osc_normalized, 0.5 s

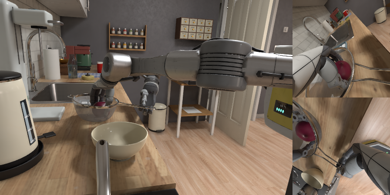R 526 -293 58, 30 95 -12, 6 -14 -99, 0, tips 17 39 134, 25 55 135, 7 56 135, -11 55 132. L 680 -353 40, 11 -10 -99, -34 93 -13, 68, tips 12 -8 134, 25 -91 135, 6 -93 135, -11 -92 131. Camera 694 429 298, -23 -94 -26, -97 23 4

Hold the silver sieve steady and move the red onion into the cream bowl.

[0.000, 0.000, 0.000, 0.000, 0.000, 0.000, 1.00, 0.000, 0.000, -0.006, 0.000, 0.000, 0.000, 0.000, 0.000, 0.000, 0.000, 0.000, 0.000, 0.000, 0.000, 0.000, 0.000, 0.000, 0.000, 0.01, 0.001, -0.082, -0.001, 0.001, 0.032, 0.000, 0.001, 0.005, 0.001, 0.000, 0.020, 0.000]
